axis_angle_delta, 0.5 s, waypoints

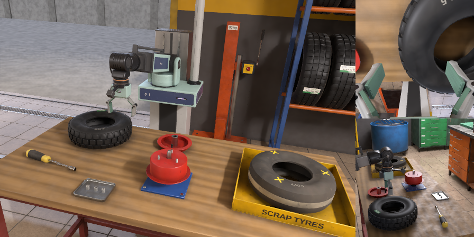R 589 -36 128, 0 0 -100, 0 -100 0, 96. Base. Camera 1614 427 586, -90 -19 -39, -23 97 5

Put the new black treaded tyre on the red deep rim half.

position: 0.0 -0.3 -5.8
